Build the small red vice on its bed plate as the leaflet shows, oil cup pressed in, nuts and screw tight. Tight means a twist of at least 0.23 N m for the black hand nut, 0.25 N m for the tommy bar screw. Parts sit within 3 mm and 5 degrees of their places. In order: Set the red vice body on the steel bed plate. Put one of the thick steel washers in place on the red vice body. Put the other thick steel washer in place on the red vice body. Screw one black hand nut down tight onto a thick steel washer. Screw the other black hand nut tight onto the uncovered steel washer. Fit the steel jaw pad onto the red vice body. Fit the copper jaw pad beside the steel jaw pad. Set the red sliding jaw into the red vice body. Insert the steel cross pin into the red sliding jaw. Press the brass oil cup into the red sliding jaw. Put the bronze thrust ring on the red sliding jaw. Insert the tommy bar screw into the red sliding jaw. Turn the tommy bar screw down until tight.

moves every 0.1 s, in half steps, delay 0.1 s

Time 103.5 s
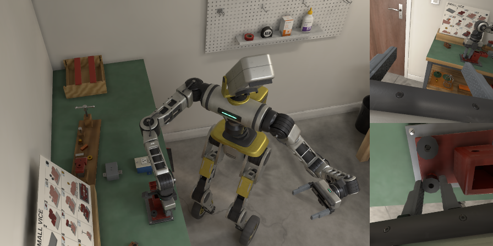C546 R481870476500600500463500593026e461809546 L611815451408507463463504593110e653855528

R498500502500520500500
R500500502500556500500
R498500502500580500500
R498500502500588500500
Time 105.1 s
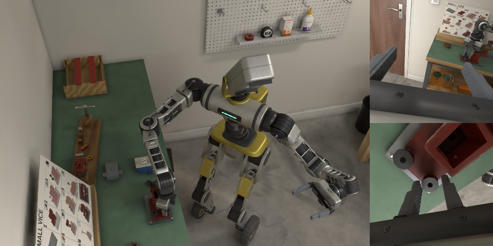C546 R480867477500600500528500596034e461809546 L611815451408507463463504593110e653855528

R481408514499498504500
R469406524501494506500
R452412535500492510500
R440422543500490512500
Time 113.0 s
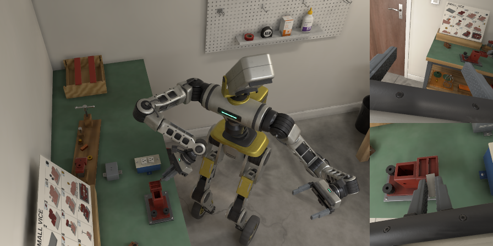C546 R477851508429565472463500593014e455789552 L611816451408507462463504593110e653855528

hold
R498500500
R486500489500504500500e502486500
R474500478500510500500e504478499
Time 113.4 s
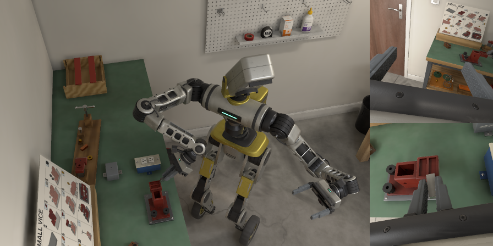C546 R476851507429564472463500593014e456788552 L611815451408507463463504593110e653855528

R467500473500512500500e504482499
R463500472500510500500
R468502477500508500500
R475504483498508500500
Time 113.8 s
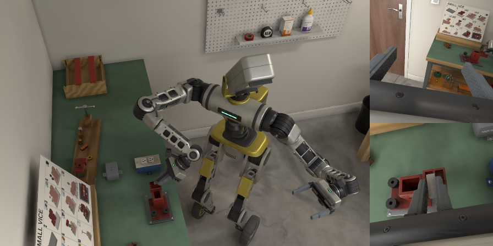C546 R469851502427565477470500595014e456786552 L611815451408507462463504593110e653855528

R488504489
R496506497
R500508500
R500508500
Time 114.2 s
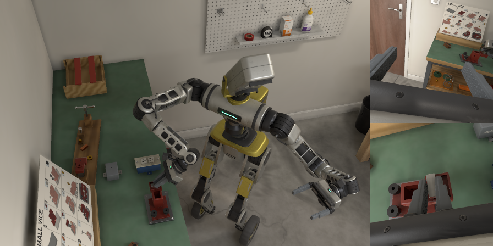C546 R467853500427564479473500596014e456787552 L611815451408507462463504593110e653855529

R500508500
R500508500
hold
hold
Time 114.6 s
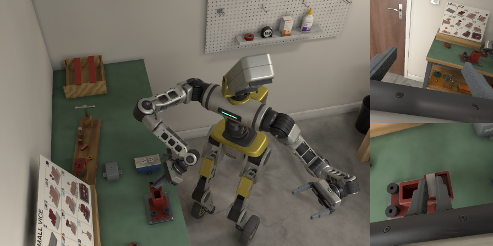C546 R467854500426564479473501596014e456788552 L611815451408507463463504593110e653855528

R500502500500500500540
R500502500500500500540
R500502500500500500536
hold
R500496502
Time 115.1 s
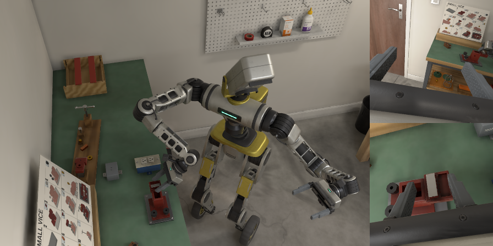C546 R467854500426564479473500596055e456788552 L611815451408507463463504593110e653855528

R493478505
R483462513500504500500
R459466532500510500500
R432480552502516500500
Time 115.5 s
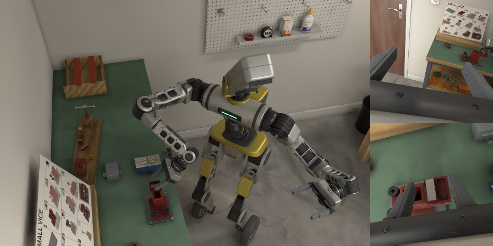C546 R465850501426564480474501597055e454786554 L611815451408507463463504593110e653855528

R418492563500520500500e462488566
R415500567500522500500
R417506567500522500500
R415512567500522500500
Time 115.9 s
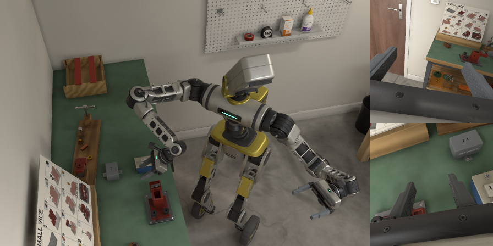C546 R449847514424564490488500599055e446784568 L611815451408507463463504593110e653856528

R416514565500522500500
R418514565502522500500e481506565
R418516565502522502500e483506566
R417518567500520502500e487514565
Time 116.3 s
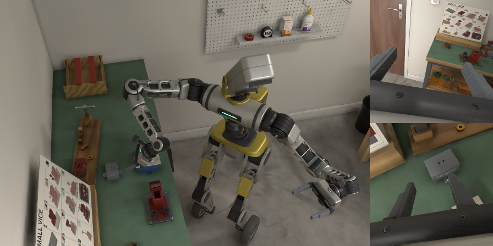C546 R430850528424565503505500600055e440786584 L611815451408507463463504593110e653856528

R417522567500520500500e489518565
R418522565500522500500e492526560
R418522563500522500500e495528556
R420524563500520500500
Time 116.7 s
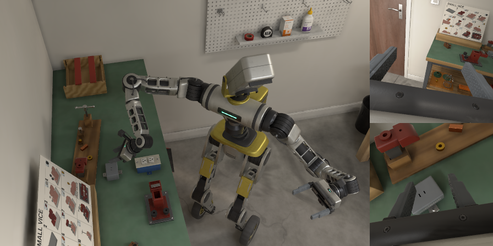C546 R409856544426564517523500597055e437792601 L611816451408507463463504593110e653856528

R420524563500520500500
R420526563500520500500e501524537
R422528564500520502500e500528529
R427530561500520502500e501520516
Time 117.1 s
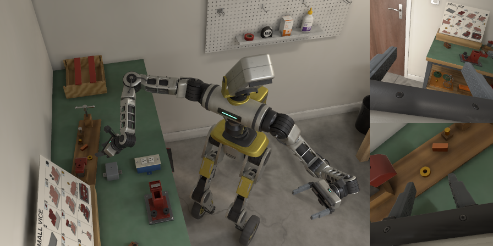C546 R394860557429565527536500593055e437795607 L611815451408507463463504593110e653856528

R441530547500516500500e500510502
R459526531500510500500
R481514514
R495504505
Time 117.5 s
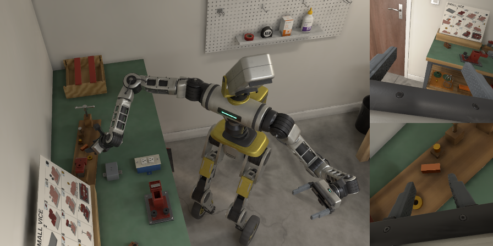C546 R380867568432564536547500588055e437799609 L611815451408507462463504593110e653855528

hold
hold
hold
hold
R489506506500502500500
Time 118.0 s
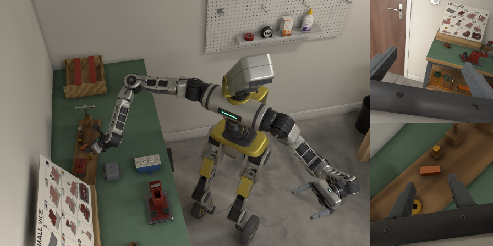C546 R380867568432564536547500588055e437799609 L611815451408507463463504593110e653855528

R475512511
R471514513
R473512513
R477510512
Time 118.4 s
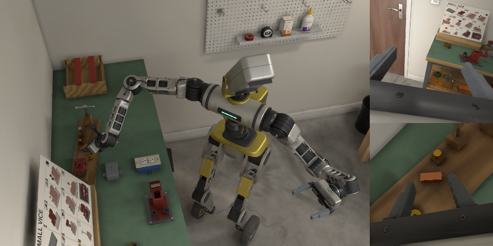C546 R375870570433564536548500588055e437800609 L611815451408507463463504593110e653855528

R480510510500500500500
R484510509
R486510507
R491506504
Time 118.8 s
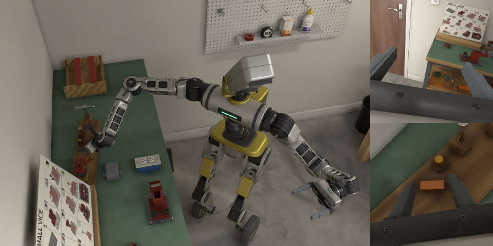C546 R370872573433564537548500588055e437801608 L611815451408507463463504593110e653855528

hold
hold
hold
R500500500500502500475
hold
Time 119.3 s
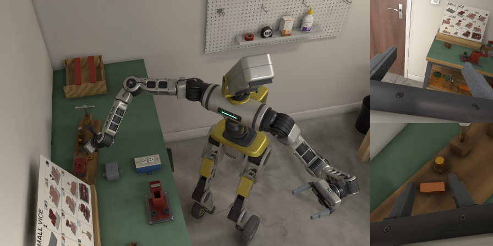C546 R370872573433564537548500588050e437801608 L611815451408507463463504593110e653855528

hold
hold
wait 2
R500474500
R500450500
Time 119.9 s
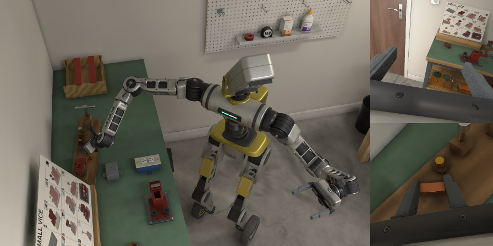C546 R370870573433564537548500588040e437801608 L611815451408507463463504593110e653855528

R502438500
R502440498500498500500
R512450490500488500500
R524460480502478500500
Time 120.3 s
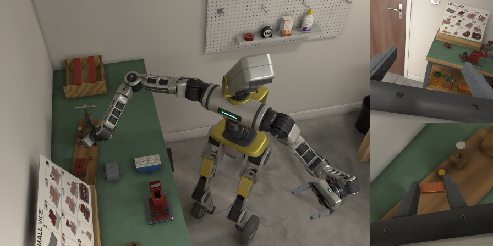C546 R370859572432565535547500588040e437798612 L611815451408507463463504593110e653855528

R534472472502470500500
R540482465500466500500
R542488464500464500500
R544490464500464500500
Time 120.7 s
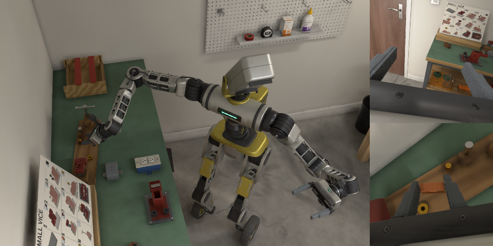C546 R379853565425564517521499598040e440798622 L611815451408507463463504593110e653855528

R546490462500462500500
R546492462500462500500
R546492464500464500500
R546494464500464500500
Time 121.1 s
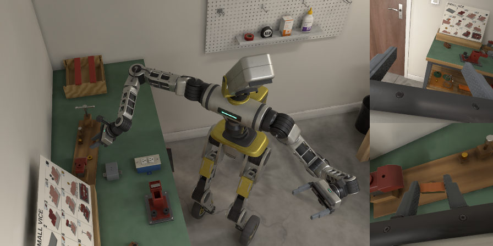C546 R390851557423564495493499600040e442799629 L611815451408507463463504593110e653855528

R546494462500462500500
R546496464500462500500
R548496465498462500500
R548496463498462500500
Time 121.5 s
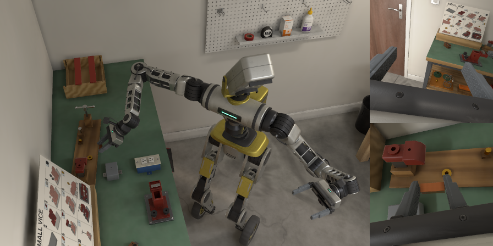C546 R399850550427564476469499595040e444800633 L611815451408507463463504593110e653855528

R548496463500464500500
R550496463500464498500
R552496466500462498500
R549496467500462500500
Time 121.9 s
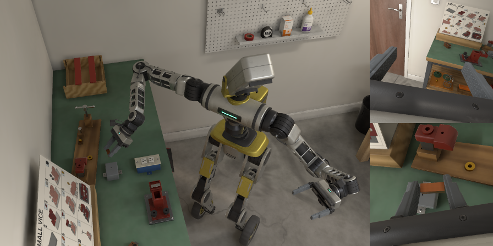C546 R410849542437564457443500582040e445801636 L611815451408507463463504593110e653855528

R550498465500464500500
R552498466500462500500
R552498466500462500500
R551498468498464500500
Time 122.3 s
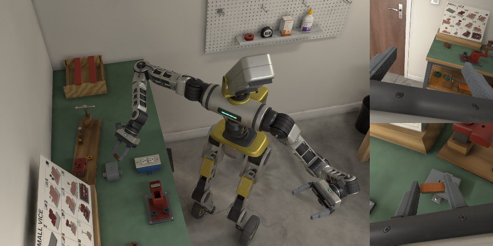C546 R422849534454565439420499560040e447801638 L611815451408507463463504593110e653855528

R554498466498462500500
R553498468500462500500
R551498468500464500500
R551500468500464500500
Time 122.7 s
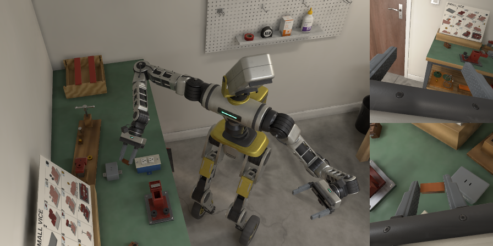C546 R434848526472564428407500536040e446801637 L611815451408507463463504593110e653855528

R553500468500462500500
R553500470500462500500
R553500470500462500500e489488475 Le500502500
R555500470500462500500
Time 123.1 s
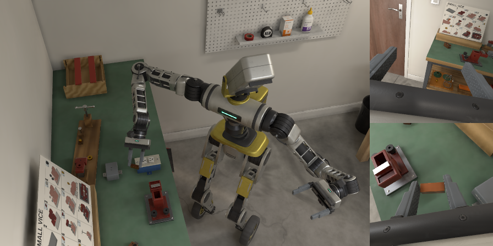C546 R446849520494564424400500508040e443800632 L611815451408507462463504593110e653855528

R553498470500462500500
R555504472500464500500
R553504472500464500500
R552506474500464500500
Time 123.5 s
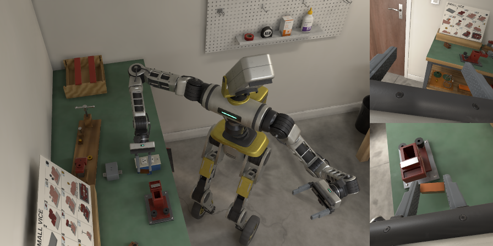C546 R458849513515564425402500480040e440797624 L611815451408507462463504593110e653855528

R543508480500470500500
R531510486500478500500
R516506493500488500500
hold
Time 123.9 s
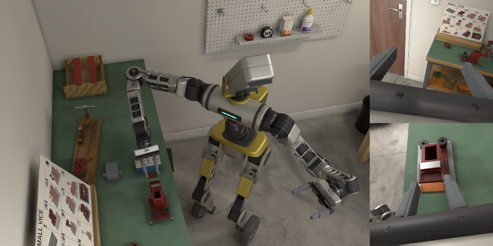C546 R465851510528565429407500464040e439796618 L611815451408507462463504593110e653855528

hold
R505500487e497490483
R510502471498500500500e493486462
R511504467
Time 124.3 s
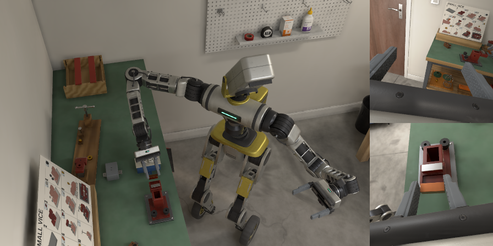C546 R466851507528564429407500463040e438794614 L611815451408507462463504593110e653855528

R509506475
R505506487
R503504495
R500508500
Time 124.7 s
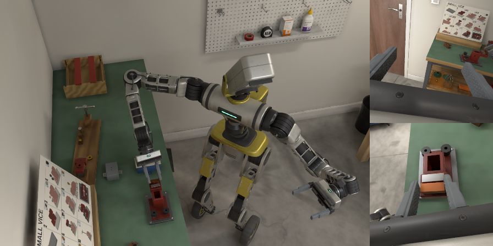C546 R467852503528564428407500463040e437794609 L611816451408507462463504593110e653855529

R500508500
R500508500
R500508500
hold
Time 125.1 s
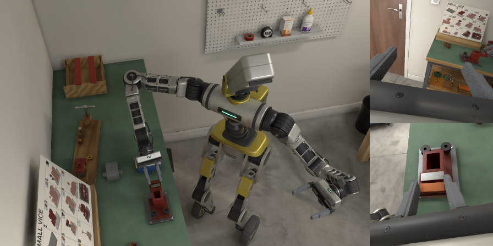C546 R467854503528564428407500463040e437794609 L611815451408507462463504593110e653855529

hold
R500502500500498500540
R500502500500498500540
R500502500500500500540
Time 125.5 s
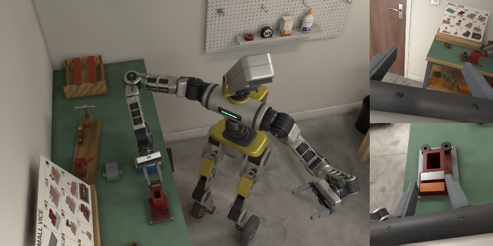C546 R467854503529564429407500463076e437794609 L611815451408507463463504593110e653855529

R500500500500502500534
hold
hold
R498496500
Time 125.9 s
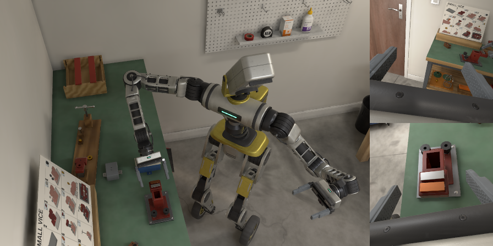C546 R467854503528564428407500463110e437794609 L611815451408507463463504593110e653855529

R489478502500506500500
R478460506500512500500
R461462511500524500500
R446472514500534498500
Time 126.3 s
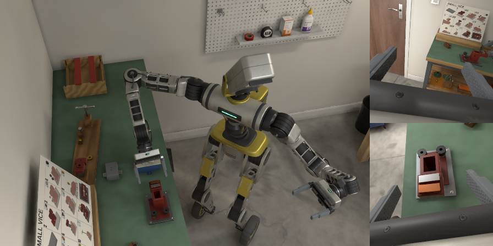C546 R462848504521564426404500473110e438793613 L611815451408507463463504593110e653855529

R440482514500536498500
R438486516498538500500
R438486516498538500500
R439490518500538498500
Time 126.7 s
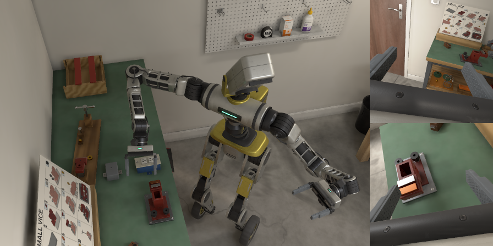C546 R451845507502563423400501497110e439794619 L611815451408507463463504593110e653855529

R439492518500538498500
R439492518500538500500
R439492518500538500500
R439494518500538498500
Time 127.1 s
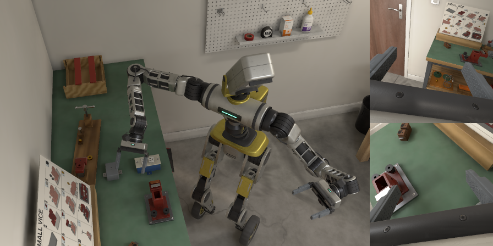C546 R437843511481563425403501526110e440795623 L611815451408507463463504593110e653855529

R439496520500538500500e502494502
R439496520498538500500
R439496520498538500500
R441500521500538498500
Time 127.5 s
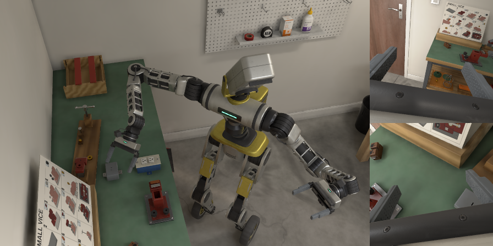C546 R422842516459563434417503555110e440795623 L611815451408507463463504593110e653855529

R441498521500538498500
R440498523500538500500
R440500523500538500500
R442502523500538500500
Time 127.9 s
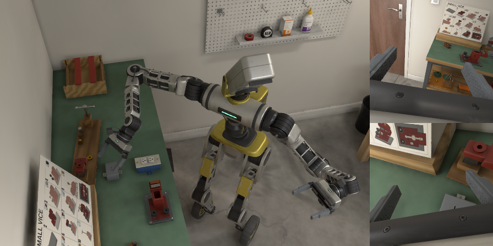C546 R409841521442563449436504577110e439795620 L611815451408507463463504593110e653855529

R442504523500538500500
R442504523500538500500e494490470
R444506523500538500500
R444508523500538500500
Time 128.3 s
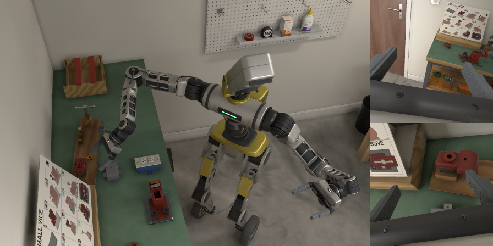C546 R396842526430563467461504592110e438793615 L611815451408507462463504593110e653855529

R444514525500538498500
R446516524500536498500
R460524518500528500500
R473526513500520500500
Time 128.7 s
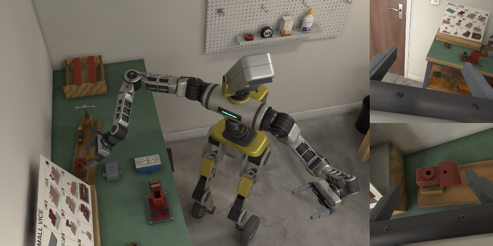C546 R386845531425564485484504599110e437793609 L611815451408507462463504593110e653855529

R486518507500510500500
R496506501
hold
R500500500500500500500
R498502500
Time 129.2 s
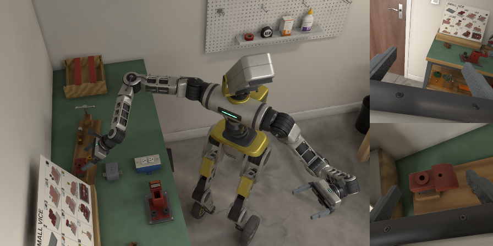C546 R383849532424564490490504599110e437795606 L611815451408507463463504593110e653855529

R488516500
R476532497
R474536497498500500500e498506479
R476534497
